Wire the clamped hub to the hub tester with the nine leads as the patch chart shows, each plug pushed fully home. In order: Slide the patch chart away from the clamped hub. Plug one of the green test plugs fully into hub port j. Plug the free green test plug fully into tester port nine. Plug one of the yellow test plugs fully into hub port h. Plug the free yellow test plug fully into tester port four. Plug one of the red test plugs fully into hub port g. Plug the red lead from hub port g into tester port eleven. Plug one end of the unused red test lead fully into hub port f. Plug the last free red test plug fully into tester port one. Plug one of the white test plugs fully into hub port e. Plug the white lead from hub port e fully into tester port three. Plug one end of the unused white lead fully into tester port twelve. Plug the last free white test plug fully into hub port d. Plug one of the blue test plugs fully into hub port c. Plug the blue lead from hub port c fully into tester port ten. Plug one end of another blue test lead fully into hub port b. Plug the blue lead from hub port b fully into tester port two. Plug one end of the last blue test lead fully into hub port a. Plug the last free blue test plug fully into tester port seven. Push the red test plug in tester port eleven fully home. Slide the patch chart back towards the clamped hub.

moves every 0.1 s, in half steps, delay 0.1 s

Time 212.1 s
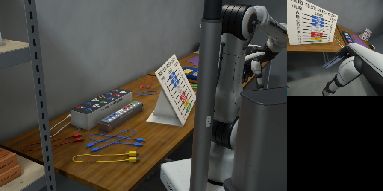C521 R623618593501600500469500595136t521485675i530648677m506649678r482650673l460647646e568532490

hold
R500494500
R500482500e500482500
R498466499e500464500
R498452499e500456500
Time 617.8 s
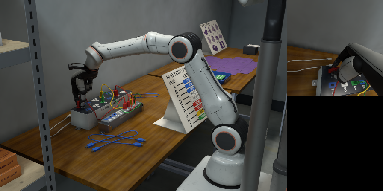C521 R422643602492599492446503584000t513547675i525571675m509564589r485561579l469560572e536560530

R503514498t510520495i501491497
R503512498t510519495i501492497
Rt510518496i501492498
Rt509517496i500492497
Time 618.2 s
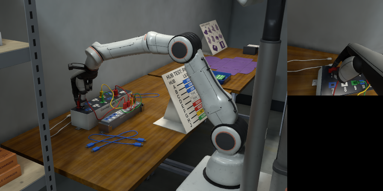C521 R422643602493599492446503584000t513548676i525572675m509564589r485561579l469560572e536560529

Rt509516496i500492497
Rt507512497i501494497
R504506499t502504499i501498499
R504502499t500499500i501500500
R503500501t500498500i500501500
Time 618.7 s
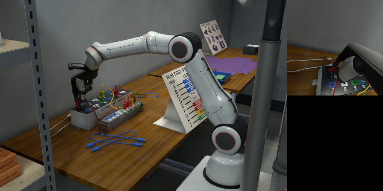C521 R422643601493599492446503584000t513548676i525574676m509564589r485561579l469560572e536560529

R503498501t501498500i500502500
Rt501498500i500502500
R504500499t501498500i500502500
hold
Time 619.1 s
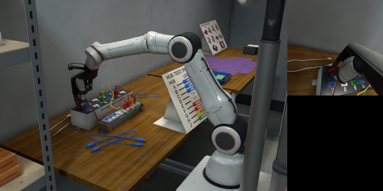C521 R422643602493599492446503584003t513546676i525576676m509564589r485561579l469560572e536560529

R503498501t500498500
hold
Rt501500501i499503501m500499502r500499502l500499502
R502498499t504502501i498506502m500501505l500500504
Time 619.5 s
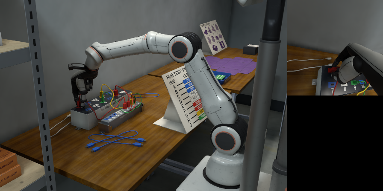C521 R422643602493599492446503584006t513544676i525577676m509564590r485561580l469559573e536560529

Rt505503501m500498509r500497508l501497506
Rt505503500l501498505
Rt502501500m499498506r500499505l501498504
Ri500502500m499499504
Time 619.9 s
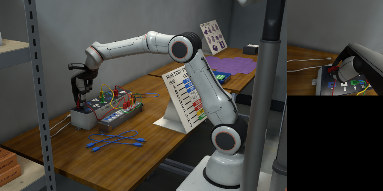C521 R422642602493599492446503584005t518546677i523582678m509562599r486558587l469557579e537560529

Rt501501500
hold
Ri499500500
R500496500503494498500m500501500
R498492497509482492500t502501499
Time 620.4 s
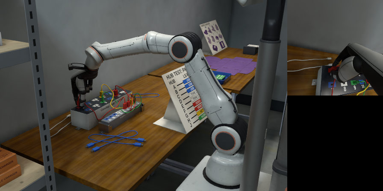C521 R422642602493600493445503584005t518546677i523583678m509562601r486558588l469556580e536560529

R497490495512476489500m500501499
R497488495514474488500t501502499
R498488497514474488500
R498488497514472488500
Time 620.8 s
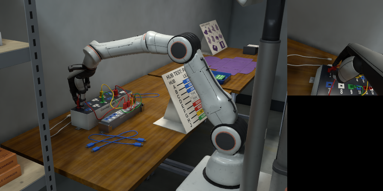C521 R422641601503600501431501573005t520547676i523583678m509563600r486558588l469556580e535560529

R501492497510480493500t500501500
R502496499503492498500
hold
Rt499501500
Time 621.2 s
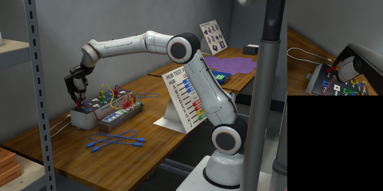C521 R422639601507599508423501564005t520547676i523583678m509563600r486558588l469556580e535560529

R502498499t502500501i500502501m500499504r500499504l501499503
R502496499t502499501i500497501m500499505r500499506l501499505
hold
Ri501494500m500500502
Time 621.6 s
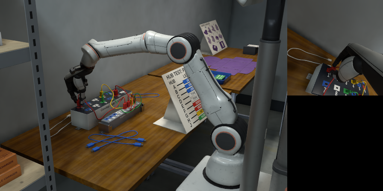C521 R422639601507599508423501564005t521546677i523583679m509562604r486557593l469555584e535560529

Ri501493500
Ri501494500
Rt500505499i500496499l501500499
Rt501513497i501491496m500500497r500500497l501500497
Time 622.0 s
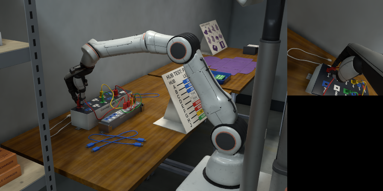C521 R421639601507599508423501564002t521546677i523576679m509562605r486557594l470555585e535560528

Rt501519495i502486494m500499495r500500496l501500496
R503500501t502520494i503483493r500500496
Ri503482493m500500495r500500496l501501496
R503502501m500500495r500500496
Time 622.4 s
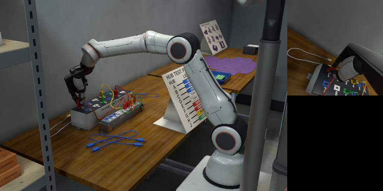C521 R422639601507599507423501564000t521549677i523576678m509561601r486557590l470555581e535560529

Rr500501496l501501497
R502504499m500500496r500501496l500501497
Ri503483493m500500496r500501496l500501497
hold
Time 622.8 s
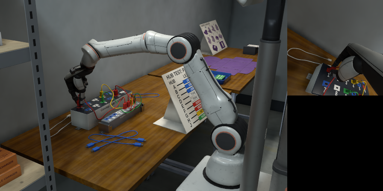C521 R422639601507599508423500564000t521549677i523576678m509561595r486558585l470557577e535560528

Rm500501496r500501497l500501497
hold
Rt503523492i504477491m500501497r499502498l500501498
R505506497t503525492i504476490m500502498r499502498l500501499
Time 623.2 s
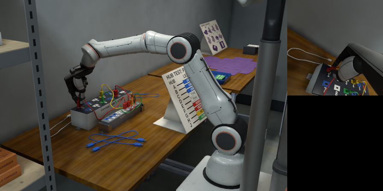C521 R422640601507599508423501564000t521549676i523576678m509562591r486558581l469558573e535560529

R507506495
R508508497501500502500i505475489r500502499
hold
hold
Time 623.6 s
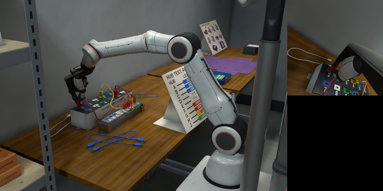C521 R422640601506599508423499564000t521550676i523577678m509564589r486561580l469559573e536560528

R503510498
R505512497502500503500t504528489i506471487
R508514494506500508500t504529489
R508516494506500508500
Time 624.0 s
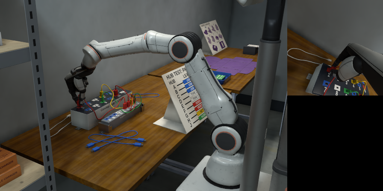C521 R422640601504599510423496564000t521550676i523576678m509564589r486561580l469559573e538558527

R507518495505500507500
R506520498
R506522498
hold
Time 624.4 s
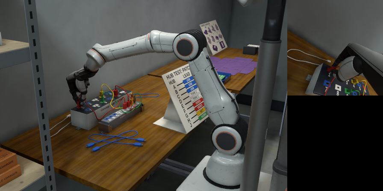C521 R422640600499599513423491564000t520551676i523576678m509564589r486561580l469559573e540557526

hold
R504524499t505533487i507466484
R506526498500502500500t505536485i507464482
R506528498t505537484i507463481
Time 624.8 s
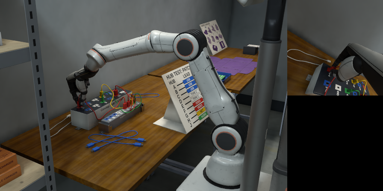C521 R422640600499599513424490564000t520551676i523576678m509564589r486561580l469559573e540557525

R506528498
R504522499
R504524499
R503524498499500498500
hold
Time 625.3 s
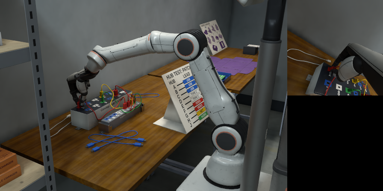C521 R423641600498599514424489564000t520551676i524577678m509564589r486561580l469559573e540557525

R503524498499500498500
hold
Rt505534486i506465483
R504518499t504529489i505470486
R504512499t504526491i505473488
R504506499t503523492i504475490
R504502499t503521493i504477491
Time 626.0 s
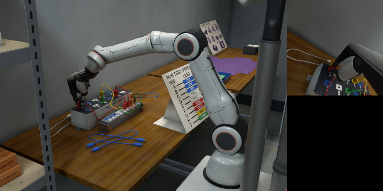C521 R423641600498599514424490564000t520551676i523577678m509564589r486561580l469559573e540557525

R506500498t503520493i504478491
Rt503519494i504479492
hold
Rt503518494i504480492
Rt502514496i502485494
R503500498t500504499i500495498
Rt499499500i499500500
